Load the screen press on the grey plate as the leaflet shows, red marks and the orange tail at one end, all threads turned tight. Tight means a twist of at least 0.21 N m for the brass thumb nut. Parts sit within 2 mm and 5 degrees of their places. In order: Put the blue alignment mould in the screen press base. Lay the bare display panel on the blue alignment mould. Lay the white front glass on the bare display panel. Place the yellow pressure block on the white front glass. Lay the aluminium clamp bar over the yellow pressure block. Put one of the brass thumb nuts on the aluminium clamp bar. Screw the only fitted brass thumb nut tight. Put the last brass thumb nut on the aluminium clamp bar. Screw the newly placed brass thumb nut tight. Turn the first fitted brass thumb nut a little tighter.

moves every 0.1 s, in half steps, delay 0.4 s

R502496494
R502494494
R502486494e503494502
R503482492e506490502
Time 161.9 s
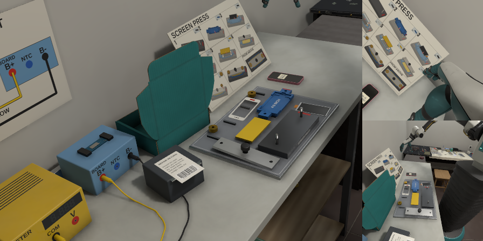C532 R574630640500600500408500538096t515488623i521606624m504606625r487607622l472604602e651534595

Re502492504
hold
R502500494
hold
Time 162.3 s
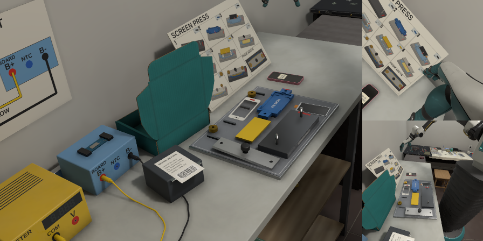C532 R574628640500600500408500538096t515488623i521606624m504606625r487607622l472604602e651533594

hold
hold
B500503501
B500511502
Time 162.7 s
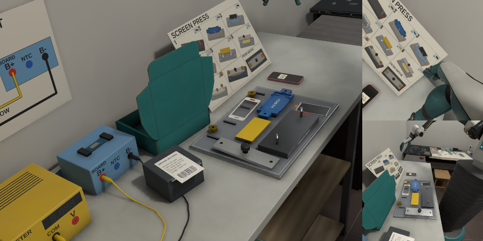C532 R574628640500600500408500538096t515488623i521606624m504606625r487607622l472604602e651532594

B500523504
B499536507
B499547509
B499556511
R506496482 B499562512
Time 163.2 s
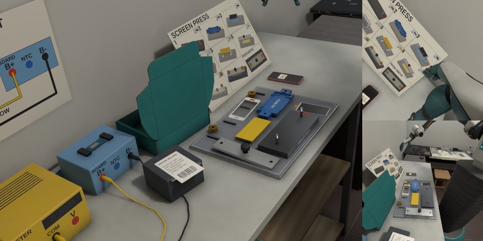C532 R573628639500600499408500538096t515488623i521606624m504606625r487607622l472604602e650532593

R508500489 B499566512
B499567512
B498565512
R504498498 B498561512
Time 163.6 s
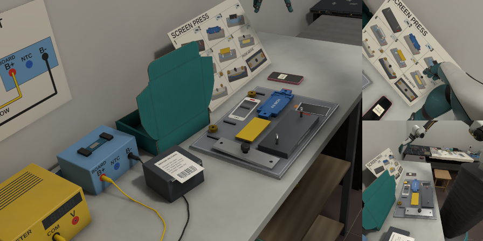C532 R562627620500600500407500536096t515488623i521606624m504606625r487607622l472604602e640531576

R504498498 B499554511
B499546509
B499535507
B500524505
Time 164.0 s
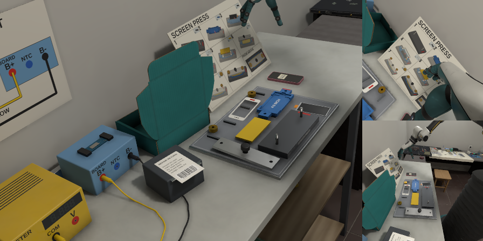C532 R548628590500600500405501533096t515488623i521606624m504606625r487607622l472604602e628532550

hold
hold
hold
hold
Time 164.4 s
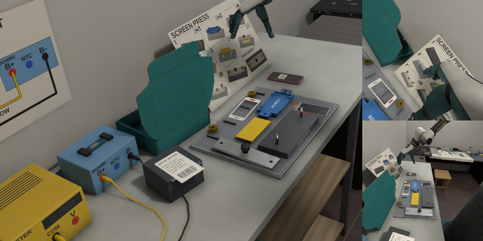C532 R537628567500600500405500530096t515488623i521606624m504606625r487607622l472604602e617532530

hold
hold
hold
hold
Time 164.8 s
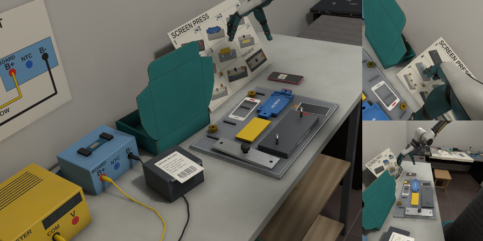C532 R536628567500600499405500530096t515488623i521606624m504606625r487607622l472604602e617532529

hold
hold
hold
hold
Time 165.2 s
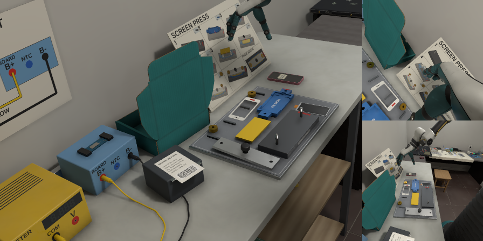C532 R536628567500600500404500530096t515488623i521606624m504606625r487607622l472604602e617532529

R503496492
R508496496
R516498502
R522500507500502500500
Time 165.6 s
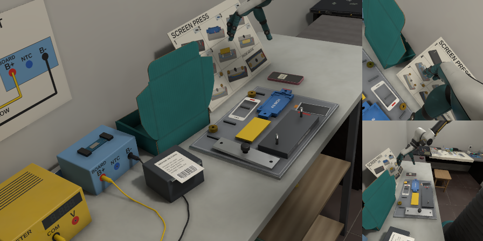C532 R536628567500600500405500530096t515488623i521606624m504606625r487607622l472604602e617532529

R530502510501504498500
R535504513501504498500
R541506515501504498500
R544512517501504498500
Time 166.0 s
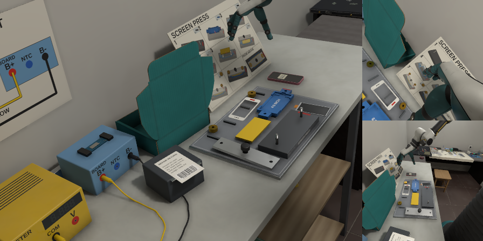C532 R537628568500600500405500530096t515488623i521606624m504606625r487607622l472604602e618532529

R548516515501506498500
R548520515501506498500
R548524513500506500500
R546528511500508500500
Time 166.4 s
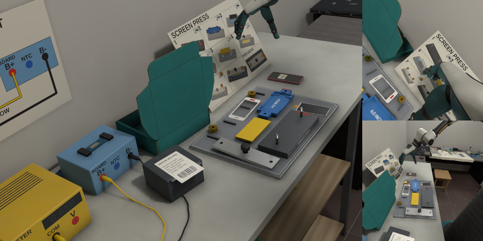C532 R543629572501600500405501532096t515488623i521606624m504606625r487607622l472604602e626537532

R542534506501508498500
R539538501501508498500
R532540496501508498500
R526542492500508500500e540588489
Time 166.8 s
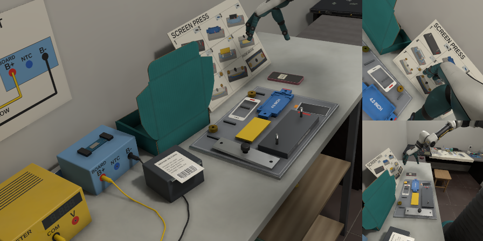C532 R554634576502600500407502536096t515488623i521606624m504606625r487607622l472604602e643552535

R519542487500508500500e532592484
R513544482502508501500e525598479
R505542479502508501500e516598475
R499540474502510501500e508598471
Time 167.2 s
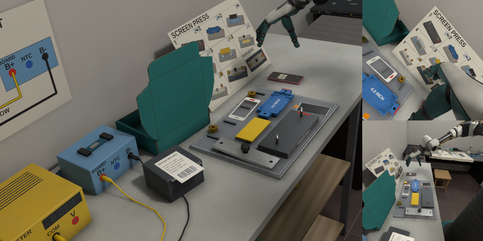C532 R560642577502600500409502541096t515488623i521606624m504606625r487607622l472604602e650564535

R491538471500510500500
R485532469500508500500
R481528469500508503500
R480524470500508503500
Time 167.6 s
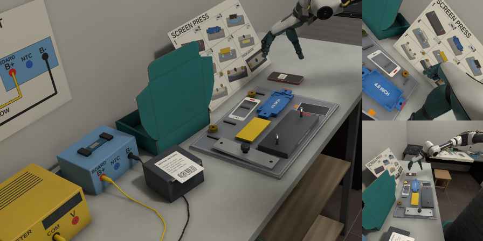C532 R563651575502600501411502546096t515488623i521606624m504606625r487607622l472604602e656582531

R480520470502508501500
R478516472500506500500
R480512473499506502500
R483508480
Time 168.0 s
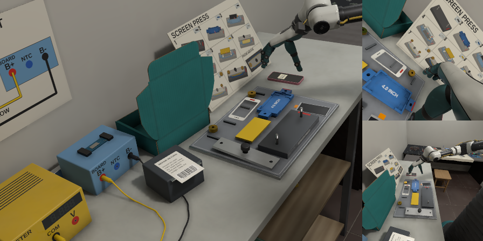C532 R560659568501600500415501552096t515488623i521606624m504606625r487607622l472604602e654603523

R487506483500504500500
R489502487
hold
R498496496502500501500
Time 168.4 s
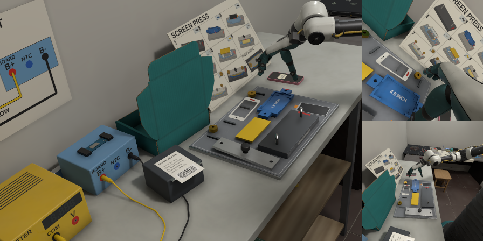C532 R556662564500600500417500556096t515488623i521606624m504606625r487607622l472604602e651612518

hold
R500498497
hold
hold
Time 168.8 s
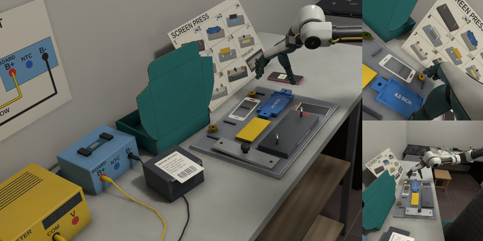C532 R554663562500600500418501557096t515488623i521606624m504606625r487607622l472604602e649616515

hold
Ri501500500r500487501l500497502
Ri502500500m501500500r500460494l502476507
Ri502500500m502500500r502439468l506444494
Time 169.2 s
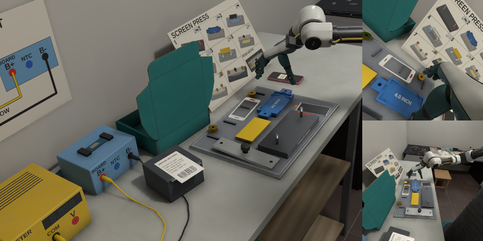C532 R554663562500600500418500557096t515488623i521606624m504606625r487607622l472604602e649616515

Rm502500500r503449451l507439465
Rr502476453l504462454
Rr501495474l501490464
Rl500501488
Rt500502501i501497501m500498500r500500497l501501495
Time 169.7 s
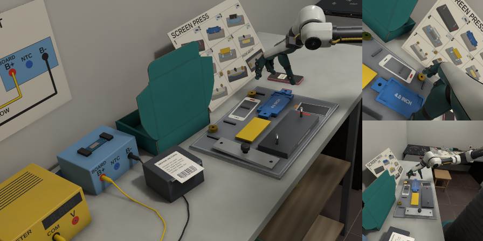C532 R554663562500600500418500557096t515488623i523606624m506606625r489545593l477548596e649616515

R500506497t500512501i501492501m500488500
R500516497
R499524494t500506500i500495500m500495500
R498524496t500503500i500495500m500497500
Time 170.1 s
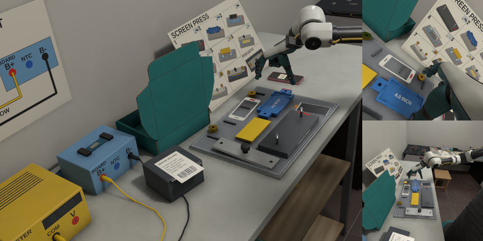C532 R554663562500600500418500557096t515488623i523605624m506606625r490540567l478538562e649616515

R498518496t500505501i500497501m500497500l500500499
Rt500502500i500499500m500499500
Ri500499500m500499500
hold
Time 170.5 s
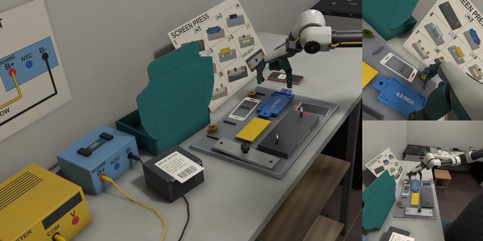C532 R554667561500600500418500557083t515499624i524597625m506596625r490540566l479539560e648618514

hold
hold
hold
R500494497
hold
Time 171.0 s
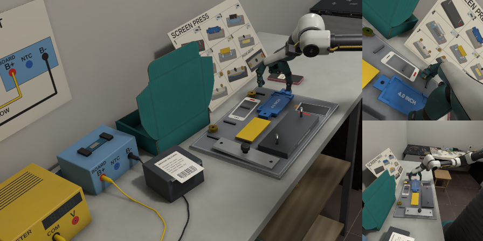C532 R554669561500600500418500557078t515501624i524594626m506594625r490540566l479539559e647620512

hold
R501496496499500502500
hold
R500496497500500500500
R498502499
R502516501
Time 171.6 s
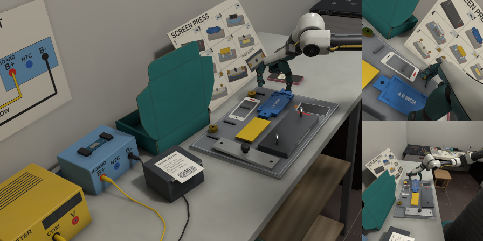C532 R554669561500600500418500557078t515501624i524594626m506594625r490540566l479539559e647620512

R504534501
R506550502
R506560502
R504554501
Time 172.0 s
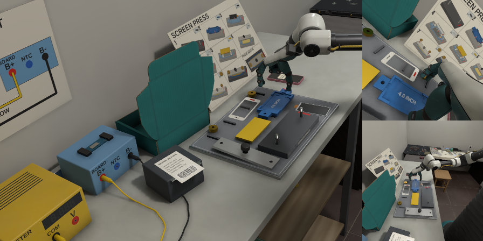C532 R554669561500600500418500557078t515501624i524594626m506594625r490540566l479539559e647620512

R503540500
R501522498
R498512499502502501500
R500504497
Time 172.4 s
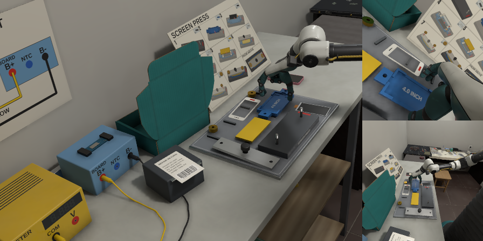C532 R556680562500600500418500557078t515501624i524594626m506594625r490540566l479539559e646624508

hold
hold
hold
Rt500509500i500493500m500492500
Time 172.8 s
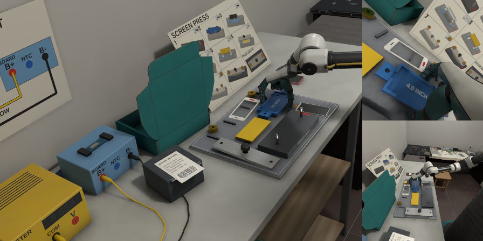C532 R556685562499600500418499558078t515501624i524594626m506594625r490540566l479539559e644627505

Rt500511500i500489500m500488500
Rt500506500i500490500
Ri500501500m501500500
Rt500511500i499500500m500498499r500500499l500500499
Rt501520499i499496500m500495499r500500497l501500497
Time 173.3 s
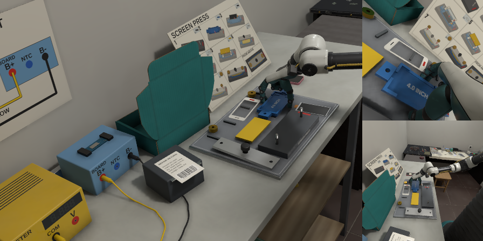C532 R556685562499600500418499558070t515505624i524590626m506590625r490540566l478539559e644627505

Rt501522499i499491500m500491499
R498492499m500489499r500500497l501501497
R500486497t501520498i500489499m500488498r500500497l501501497
R499476494
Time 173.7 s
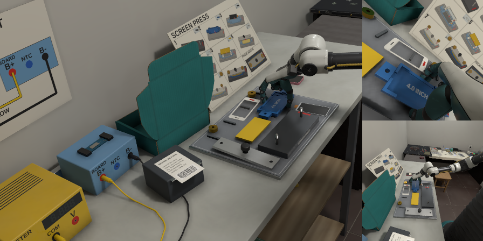C532 R556685562499600500418499558066t515507624i524588626m506588625r490540565l478539559e644627505

R499462487i499489500r500500497l500500498
R500442473
R503430455t501521498i499490500r500501497l500500498
R503432435498502499500
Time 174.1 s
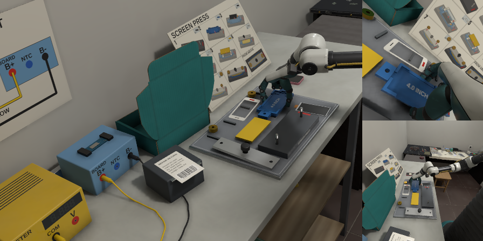C532 R556684562499600500418499558065t516508624i524588625m506588625r490540561l479540555e644627505

R503442418
R502464395498502499500m499489499r500501499l500501499
R505484378498504499500
R504498369
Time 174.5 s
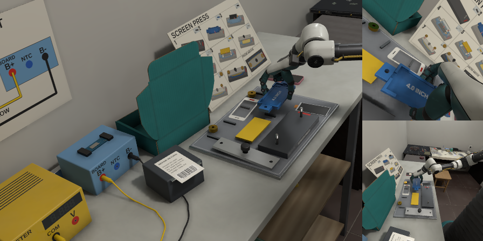C532 R556673556499600501419499558065t516508624i524587626m507587625r490540558l479540553e649623508

R503500381500504500500r500501499l500501499
R502506405
R500508438
R498508472
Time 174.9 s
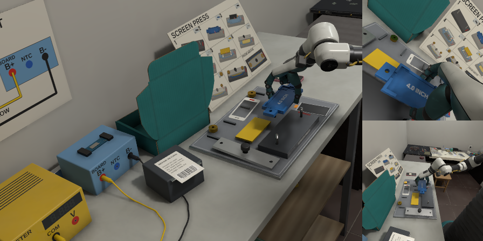C532 R557667535500600500420500560065t516508624i524587625m506587625r490541557l478541552e654627502

R499502492498500499500
hold
hold
hold
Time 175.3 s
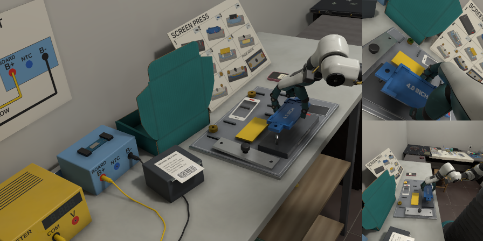C532 R557669518500600500421500561065t516508624i524587625m506587625r490542556l478542551e652639481

hold
hold
R498498496
hold
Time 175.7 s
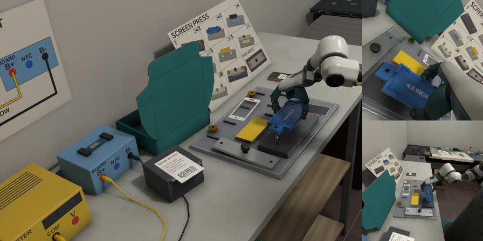C532 R558669518500600499421500561065t516508624i524587625m506587625r490542556l478542551e652639480

R497498498
hold
hold
R503502500498498503500t500521498m500489499r499501500
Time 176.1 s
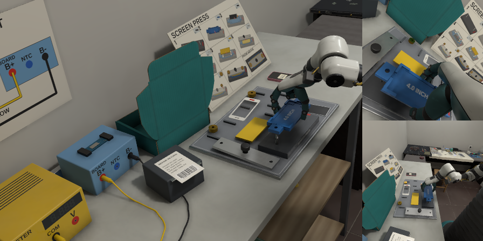C532 R557670518500600499421500561065t516508624i524587625m506587625r490542556l478542551e651639479

R504510501494498505500
R504518501
R503522500
R500522497
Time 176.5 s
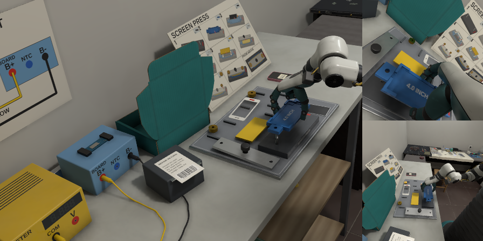C532 R557670518500600499421500561065t516508624i524587625m506587625r490542556l478542551e651640479

R500520497
R498514499
R500510500
hold
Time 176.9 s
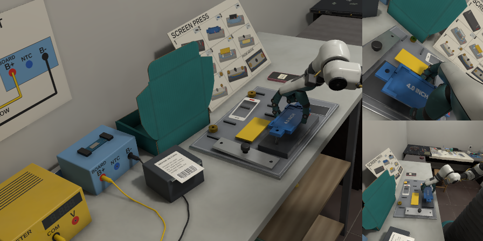C532 R558674518498600496420500561065t515508624i524587625m506587625r490543556l478542551e654638481

R497500498
hold
R498500496
R500500497
